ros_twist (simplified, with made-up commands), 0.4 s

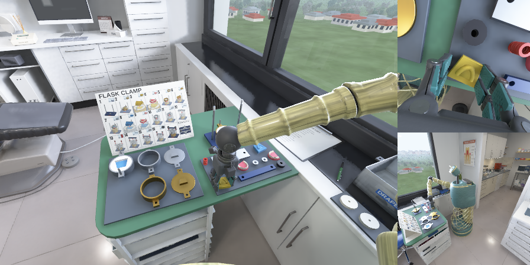R 552 -142 36, 0 1 -100, 26 -97 -1, 54. Base. Head -5 40. Camera 135 -8 656, 76 -7 -64, -9 -100 0

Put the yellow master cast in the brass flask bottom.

twist: {linear: {x: 0.055, y: -0.014, z: 0.143}, angular: {x: -0.01, y: 0.00, z: -0.52}}
gripper: {position: 0.044}
cmd_vel: {linear: {x: 0.000, y: 0.000}, angular: {z: 0.000}}
head: {pan: 0.00, tilt: 0.00}
